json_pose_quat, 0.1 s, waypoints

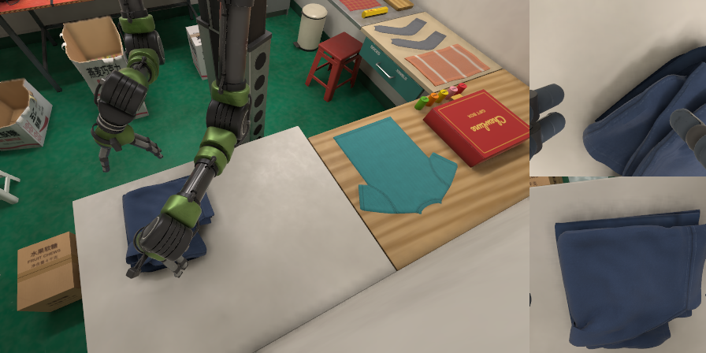R 418 86 242, 0 0 -100, -90 45 0, 126, tips 0 -75 146, 12 74 147, -12 74 147. L 549 346 145, 14 8 -99, 21 -98 -5, 78, tips 0 48 145, 12 -47 147, -12 -47 147. Base. Camera 504 617 865, -41 -28 -87, -63 77 5
{"right": {"position": [0.418, 0.086, 0.242], "rotation": [0.002, -0.526, 0.850, -0.001], "gripper": 0.126, "thumb": [0.000, -0.075, 0.146], "index": [0.012, 0.074, 0.147], "middle": [-0.012, 0.074, 0.147]}, "left": {"position": [0.549, 0.346, 0.145], "rotation": [0.034, -0.991, -0.103, -0.075], "gripper": 0.078, "thumb": [0.000, 0.048, 0.145], "index": [0.012, -0.047, 0.147], "middle": [-0.012, -0.047, 0.147]}, "base": [0.000, 0.000, 0.000]}

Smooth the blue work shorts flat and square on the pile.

{"right": {"index": [0.012, 0.073, 0.147], "middle": [-0.012, 0.073, 0.147]}, "left": {"position": [0.563, 0.344, 0.148], "rotation": [0.017, -0.976, -0.215, -0.031], "gripper": 0.082, "thumb": [0.000, 0.049, 0.145], "index": [0.012, -0.048, 0.147], "middle": [-0.012, -0.049, 0.147]}, "base": [-0.001, 0.000, 0.000]}
